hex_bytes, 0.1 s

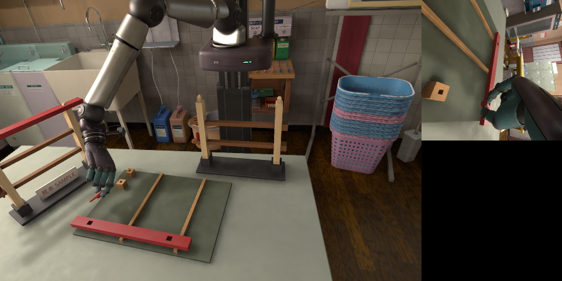R -376 515 552, -37 81 -45, 77 0 -64, 0, tips 23 40 124, 23 65 126, 5 36 72, -10 40 66, -21 39 60. Base. Camera 590, -4 55 83, 100 8 0

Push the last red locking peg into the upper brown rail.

8428277997DC866853FFF800800800800800800800800800800800800800800800800800800
